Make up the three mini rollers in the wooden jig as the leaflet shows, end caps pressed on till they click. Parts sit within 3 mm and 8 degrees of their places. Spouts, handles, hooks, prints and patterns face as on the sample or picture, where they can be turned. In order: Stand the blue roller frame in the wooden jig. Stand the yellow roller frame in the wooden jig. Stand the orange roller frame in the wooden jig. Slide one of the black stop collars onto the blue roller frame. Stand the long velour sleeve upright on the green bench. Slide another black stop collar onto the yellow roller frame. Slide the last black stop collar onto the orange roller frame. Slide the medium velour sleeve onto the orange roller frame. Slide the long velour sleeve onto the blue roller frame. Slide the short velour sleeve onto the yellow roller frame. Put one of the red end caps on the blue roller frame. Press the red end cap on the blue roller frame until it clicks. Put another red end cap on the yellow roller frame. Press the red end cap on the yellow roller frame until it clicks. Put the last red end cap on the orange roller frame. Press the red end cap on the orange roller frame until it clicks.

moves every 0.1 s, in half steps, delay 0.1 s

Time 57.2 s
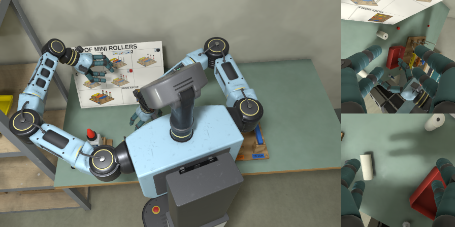C558 R471755406484597520578500562096t519445632i519557632m481556632r481444632e545695439 L430722441571570512566429524044t519530631i519470631m481470631r481530631e386692358

R600502607497482493500t500511498i500490499m500490499r500510499
R607506614498480492500t500512492i500489496m500489497r500511496
R606512618497478491500t500515486i500488490m500489491r500512490
R602518621498478489500t500516483i500485485m500485485r500516484
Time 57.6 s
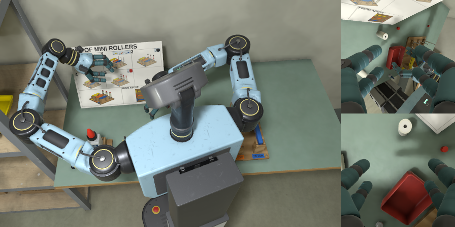C558 R488756426486598516570498571066t519461624i519543628m481543629r481457628e569696440 L430722441571570512566429524044t519530631i519470631m481470631r481530631e386692358

R597526625498476489500t500513487i500484484m500485484r500515484
R594532627498474489500t500509491i500487487m500487486r500512487
R590542629497472491500t500507495i500491491m500491490r500509491
R585548628497472491500t500502498i500493495m500492494r500508495
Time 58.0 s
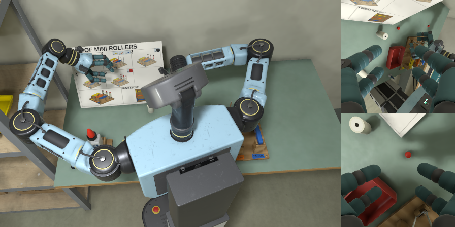C558 R502760444489599513561497579038t519474611i519528613m481529614r481472613e585698435 L430722441571570512566429524044t519530631i519470631m481470631r481530631e386692358

R577554630497470491500t500503499i500498498m500498498r500502498
R569560632496466488500i500498498m500497498r500503498e500514500
R546566634496460488500i500498499m500498499r500502499
R518570632494456487500t500501499i500500499m500500499r500503498
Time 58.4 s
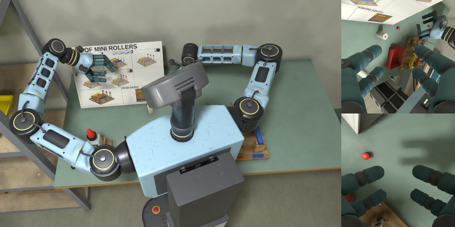C558 R514769465493599508546497589030t519477609i519524610m481524610r481476610e588701434 L430722441571570512566429524044t519530631i519470631m481470631r481530631e386691358

R473566614493454488500i500498500m500498500r500501500 L499500497
R433556587493454488500m500499500
R417536553494462491500
R421522525496474495500t500500501
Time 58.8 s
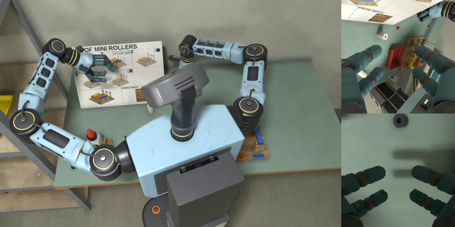C558 R509780484499600500520500598028t519478608i519522609m481522609r481478609e569706439 L430722441571570512566429524044t519530631i519470631m481470631r481530631e386691358

R448508506499486497500
R472502498
hold
hold
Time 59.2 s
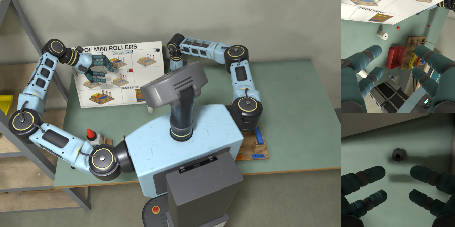C558 R503782486500600500514500599027t519478609i519522609m481522609r481478609e561707440 L430722441571570512566429524044t519530631i519470631m481470631r481530631e386691358

hold
hold
hold
R501514498
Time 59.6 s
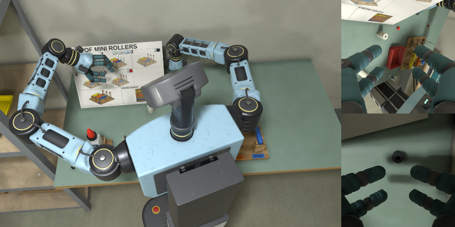C558 R502782486500600500514500599027t519478609i519522609m481522609r481478609e561707440 L430722441571570512566429524044t519530631i519470631m481470631r481530631e386691358

R503530499
R503544499
R503550499
R501542498
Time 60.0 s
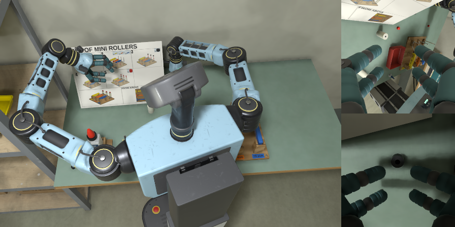C558 R502789486500600500514500599027t519478609i519522609m481522609r481478609e560710440 L430722441571570512566429524044t519530631i519470631m481470631r481530631e386691358

R501532498
R501518498
hold
hold
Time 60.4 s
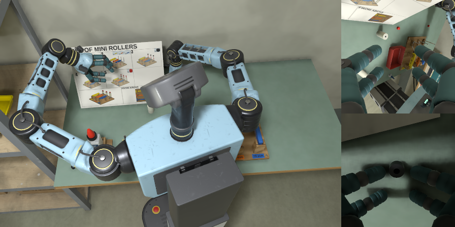C558 R502791486500600500514500599027t519478609i519522609m481522609r481478609e559712439 L430722441571570512566429524044t519530631i519470631m481470631r481530631e386691358

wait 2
Rt500505500i500495500m500495500r500505500
hold
Rt500505500i500495500m500495500r500505500
Rt500505500i500495500m500495500r500505500
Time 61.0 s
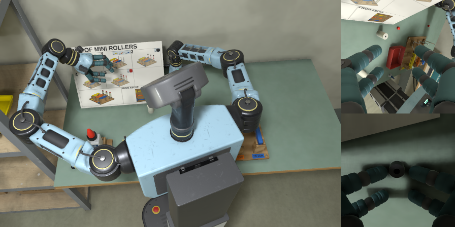C558 R502791486500600500514500599019t519482609i519518609m481519609r481481609e558712439 L430722441571570512566429524044t519530631i519470631m481470631r481530631e386691358

Rt500505500i500495500m500495500r500505500
Rt500505500i500495500m500495500r500505500
Rt500499500i500501500m500495500r500505500
Rm500495500r500505500
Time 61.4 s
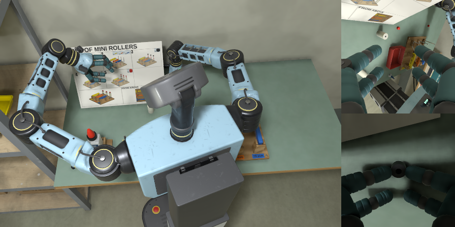C558 R502791486500600500514500599013t519486609i519516609m481513609r481487609e559712439 L430722441571570512566429524044t519530631i519470631m481470631r481530631e386691358

Rm500495500r500505500
Rm500495500r500505500
Rm500495500r500505500
Rm500495501r500505501
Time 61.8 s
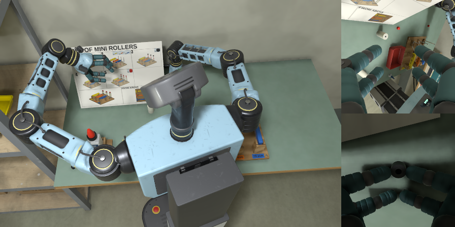C558 R502792486500600500514500599015t519485608i519516608m481508609r481492609e558712439 L430722441571570512566429524044t519530631i519470631m481470631r481530631e386691358

Rt500501500i500498499m500499499r500501499
Rt500503499i500496498m500498498r500502498
R504490498m500498497
R504470498t500503499i500496499r500503498
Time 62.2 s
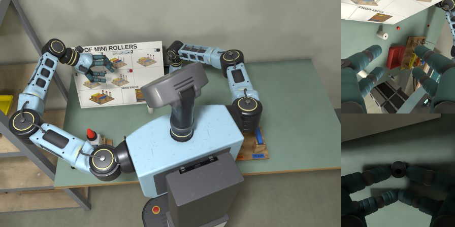C558 R502792486500600500514500599014t519486608i519516608m481506608r481494608e559712439 L430722441571570512566429524044t519530631i519470631m481470631r481530631e386691358

R517442489500512500500i500496498m500497498
R538418472500536500500
R559402455500560500500
R575394442500578500500
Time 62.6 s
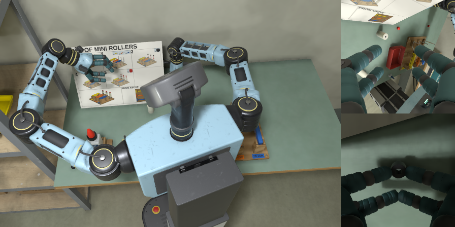C558 R505783484500600500524500597013t519486609i519515609m481506608r481494608e568706440 L430722441571570512566429524044t519530631i519470631m481470631r481530631e386691358

R567390432500588500500
R542386425498594499500
R510384427497594501500
R481384435497590501500
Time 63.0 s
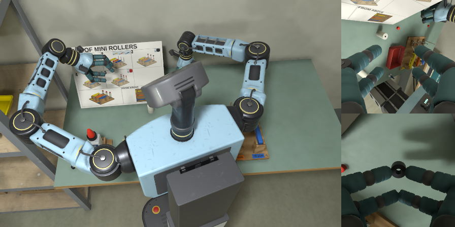C558 R514765473500600501566499575013t519486609i519515608m481506608r481494608e582698436 L430722441571570512566429524044t519530631i519470631m481470631r481530631e386691358

R468396447498578499500
R467418459498560499500
R477444473498540499500
R487470484498522499500
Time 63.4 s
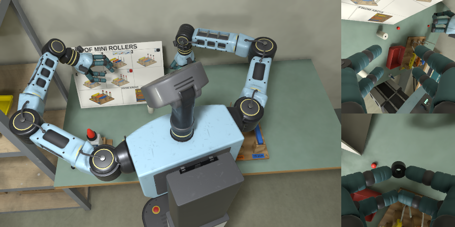C558 R510749465500600501591500542013t519486609i519515608m481506608r481494608e581693436 L430722441571570512566429524044t519530631i519470631m481470631r481530631e386691358

hold
hold
hold
hold
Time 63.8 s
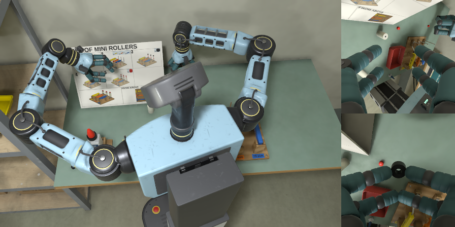C558 R509747464500600500594500535013t519486609i519515608m481506608r481494608e580693437 L430722441571570512566429524044t519530631i519470631m481470631r481530631e386691358

B497498497
B490491489
B479483477
B467474466
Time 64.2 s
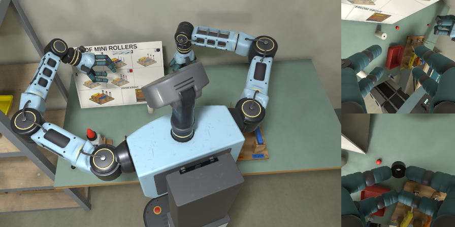C558 R520747461501600500595499531013t519486609i519515608m481506608r481494608e589693432 L440723442572569508566428522044t519530631i519470631m481470631r481530631e392691359

B458468456
B453464451
B451463449
B453464450
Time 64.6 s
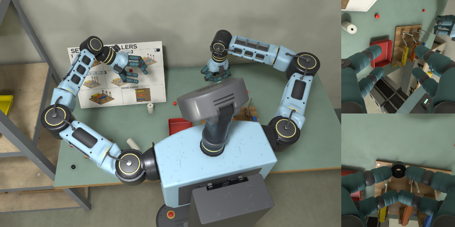C558 R556747445500600500598500519013t519486609i519515608m481506608r481494608e621693407 L475722436572570500569429512044t519530631i519470631m481470631r481530631e416691362

B457467454
B464472462
B474479472
B486488484
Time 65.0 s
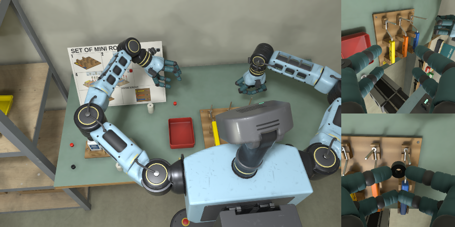C558 R585747429500600501600500508013t519486609i519515608m481506608r481494608e645693383 L504722429571570491570429504044t519530631i519470631m481470631r481530631e437691362

hold
hold
hold
hold
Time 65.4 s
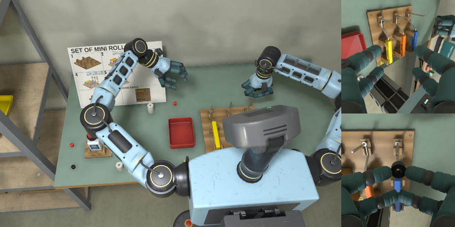C558 R586747429501600500600499507013t519486609i519515608m481506608r481494608e647693381 L504723430571569490570429504044t519530631i519470631m481470631r481530631e439692363

hold
hold
hold
hold
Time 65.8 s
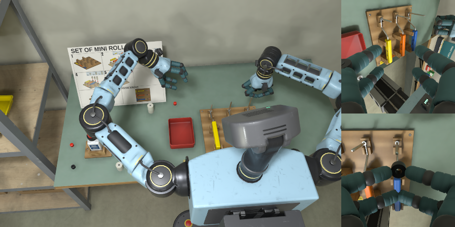C558 R587747428500600500600500507013t519486609i519515608m481506608r481494608e647693381 L505722429571570491570429504044t519530631i519470631m481470631r481530631e439691362

hold
hold
hold
R501516496
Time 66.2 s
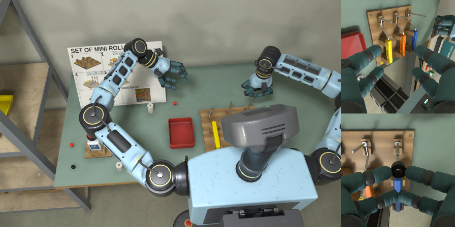C558 R586747428500600500600500507013t519486609i519515608m481506608r481494608e647693381 L505722429571570491570429504044t519530631i519470631m481470631r481530631e438691362

R501536496
R499554494501500503500
R499558494
R499552494501502503500
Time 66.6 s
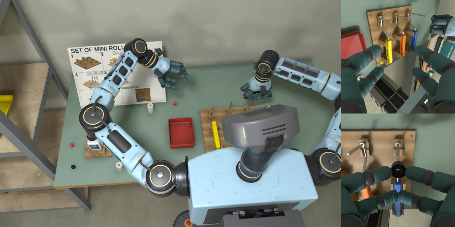C558 R586754428500600500600500507013t519486609i519515608m481506608r481494608e647696381 L505722429571570491570429504044t519530631i519470631m481470631r481530631e439691362

R501542496
R501534496
R499532497
R501542498
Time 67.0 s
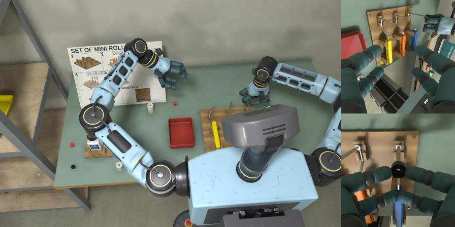C558 R586761427499600500600501506013t519486609i519515608m481506608r481494608e647698381 L505722429571570491570429504044t519530631i519470631m481470631r481530631e439691362

R501556498
R501570498
R499574497
R499564497
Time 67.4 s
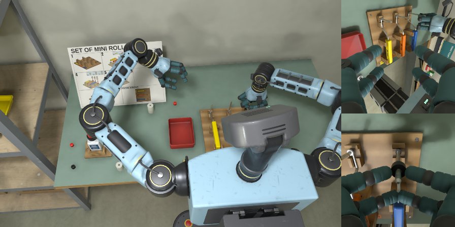C558 R586771427499600500600501506013t519486609i519515608m481506608r481494608e647702381 L505722429571570491570429504044t519530631i519470631m481470631r481530631e439691362

R499550497
R502530497
hold
hold
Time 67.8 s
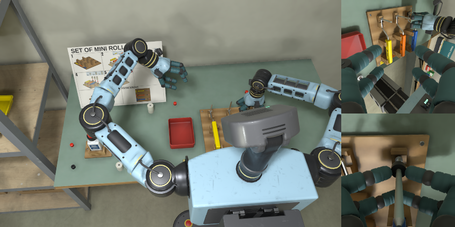C558 R586777427499600500600501506013t519486609i519515608m481506608r481494608e646705382 L505722429571570491570429504044t519530631i519470631m481470631r481530631e439691362

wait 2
Lt500502500i500498500m500498500r500502500
Lt500511502i500490502m500490502r500511502
Lt500523502i500477502m500477502r500524502
Lt500531500i500469500m500469500r500532500
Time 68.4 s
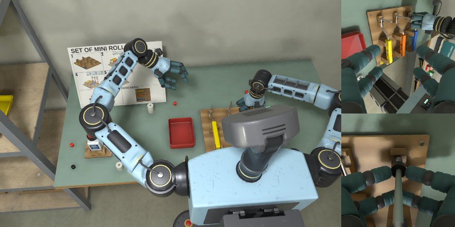C558 R586777427499600500600501506013t519486609i519515608m481506608r481494608e646705382 L505722429571570491570429504072t519545633i519457634m481457634r481543633e439691362

Lt500526498i500472498m500472498r500528498
hold
hold
hold
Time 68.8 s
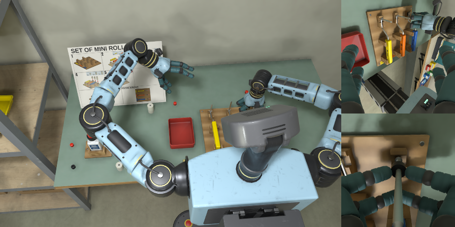C558 R586777427499600500600501506013t519486609i519515608m481506608r481494608e646705382 L505722429571570491570429504112t519565631i519435632m481435632r481565631e439691362

Lr500501500
Rt500501499i500498499m500499499r500501499 L494500491504506501500t500488500i500511500m500511500r500488500
Rt500501500i500501500m500501500r500499500 L480498480512518501500
R499486497t500498500i500502500m500503500r500497500 L461504465522534500500t500489500i500511500m500511500r500488500
R499466497t500496500i500504500m500505500r500495500 L442514450533552498500t500490499i500510499m500510499r500489499
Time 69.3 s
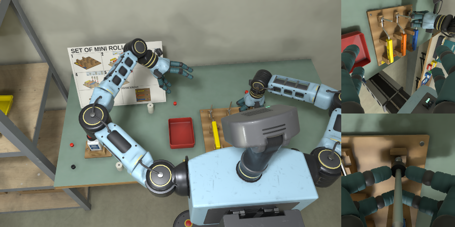C558 R586777427499600500600501506015t519486609i519516609m481507608r481493609e646705382 L503722427571570489570429498096t519555632i519443632m481443632r481556631e437692361

R499438497t500490500i500509500m500514500r500486500 L432532440539566495500t500489498i500510499m500510499r500489499
R500410500 L428550438543574493500t500489494i500511497m500510497r500488494
R490396493t500496500i500503500 L433568439545578489500t500486486i500512490m500511490r500487488
R469394482i500499500m500505500r500495500 L437580444545580487500t500484483i500515485m500515485r500483483
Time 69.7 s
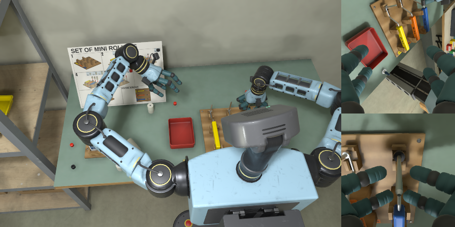C558 R586767427499600501600501506031t519477609i519524609m481519609r481482609e647701381 L492728418567571481560432459071t519542628i519455630m481455630r481543629e433696355

R454410475498498499500 L440590446544582484500t500487486i500515484m500516484r500486485e487526484
R453432474t500501500 L443596448543582483500t500495494i500512487m500512487r500493492e493528488
R466456480 L443600448542582480500t500497497i500505494m500505494r500496495
R480476487 L447602450540582476500t500500499i500501498r500500499
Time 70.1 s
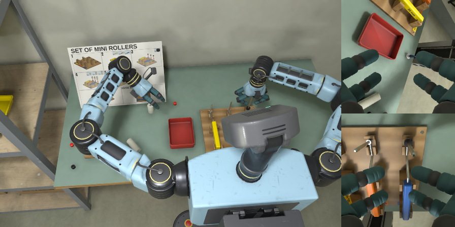C558 R579753424499600500600501507028t519478609i519522609m481522609r481478609e644696383 L482742410562572469527443422041t519528613i519471614m481471614r481529614e430701352

L445600449539582473500t500494498i500506499m500506499r500492497
R498498496500500500500 L445598449537580469500t500499499i500501498m500501498r500499498
L442590447537580467500t500494497i500509496m500509496r500491496
R501500498 L437582444536580464500t500502500i500498499m500499499r500502500
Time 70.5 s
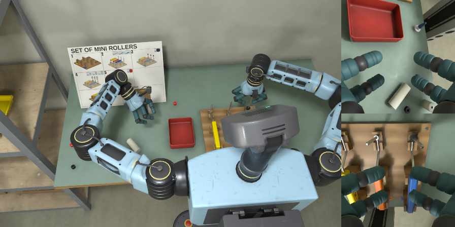C558 R577751423500600500600500507028t519478609i519522609m481522609r481478609e644695383 L473759402557570457480461410035t519525611i519475612m481474612r481525611e430707350

L433572439534578463500i500498500
L429558436531574461500
L436542441526564464500
L447526450520550470500e495502489
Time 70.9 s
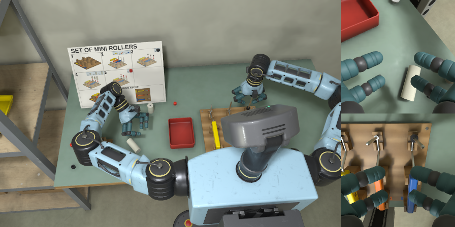C558 R577751423500600500600500507028t519478609i519522609m481522609r481478609e644695383 L460771391551567446435490425037t519527611i519474611m481474611r481526611e429711347

L464514464513534480500
hold
hold
hold
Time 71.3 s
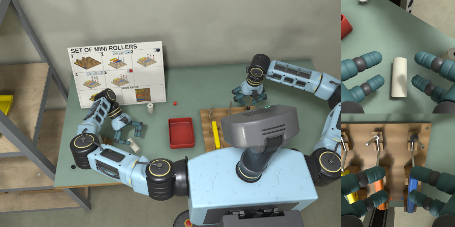C558 R577751423500600500600500507028t519478609i519522609m481522609r481478609e643695383 L455773386549566443424500435037t519527611i519473611m481474611r481527612e428710346

hold
L501498498
L501500498e501510503
L502518497
L502536494
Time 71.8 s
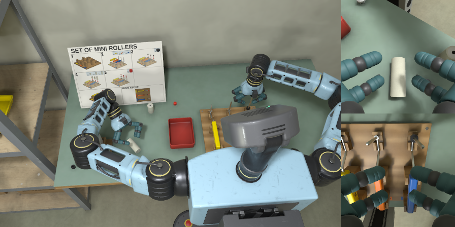C558 R577752423500600500600500507028t519478609i519522609m481522609r481478609e643696383 L455773386549566443424500435037t519527611i519473611m481474611r481527612e428711346

L503546495
L503546495
L502544497
L502540497
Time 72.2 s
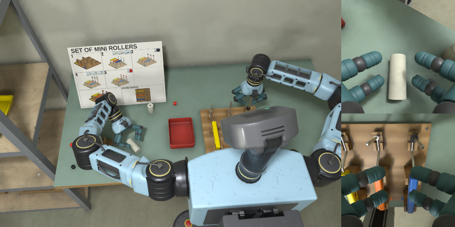C558 R577751423500600500600500507028t519478609i519522609m481522609r481478609e643696383 L455781386549566442424500435037t519527611i519473611m481474611r481527612e430714347

L502528497
hold
hold
hold
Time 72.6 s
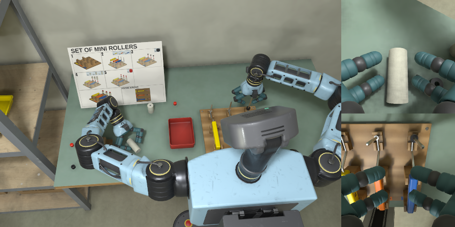C558 R577751423500600500600500507028t519478609i519522609m481522609r481478609e643696383 L455785386549566442424500435037t519527611i519473611m481474611r481527612e430716348

hold
Lt500490498i500509498m500509498r500491498
hold
hold
Lt500495499i500500498m500500498r500501498
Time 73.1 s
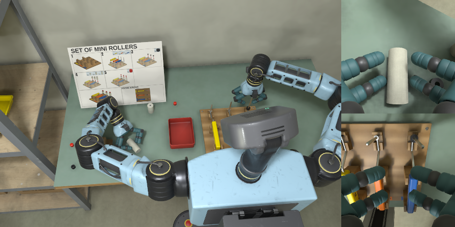C558 R577751423500600500600500507028t519478609i519522609m481522609r481478609e643696383 L455785386549566443424500435023t519519610i519480610m481480610r481521610e430716348

Lt500496498i500500498m500501497r500499497
Lt500500499i500502500m500504499r500496499
L503488499503500502500t500501500m500505499r500494499
L503470499507500504500t500502501m500505500
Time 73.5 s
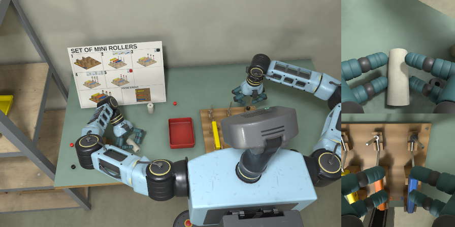C558 R577751423500600500600500507028t519478609i519522609m481522609r481478609e643696383 L455785386549566443424500435018t519516608i519482609m481480610r481520610e430716348

L506460506516500513500i500501500m500505499r500494499
L509460511531500525500m500506498r500494498
L514466519543500536500
L514472522552500544500m500507497r500493497
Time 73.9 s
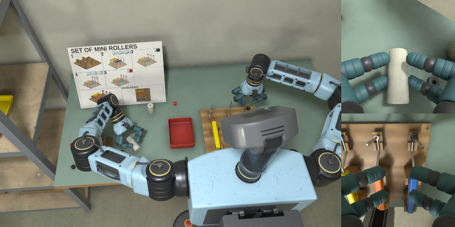C558 R577751423500600500600500507028t519478609i519522609m481522609r481478609e643696383 L456780388540579453424500435018t519517609i519483609m481480611r481519611e426711342

L515476524557500548500
L517480525559500549500m500508496r500493496
L516486527559500549500r500492496
L513490528559500549500m500509496r500492495
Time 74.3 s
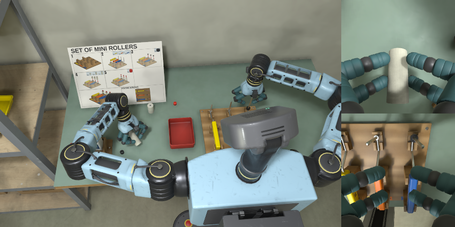C558 R577751423500600500600500507028t519478609i519522609m481522609r481478609e643696383 L458777392518596477424499435018t519517609i519483609m481481611r481519611e423706333

L511496531559500549500m500509495
L510502533559500549500r500491495
L508508534559502549500r500491494
L506512538559502549500m500510494
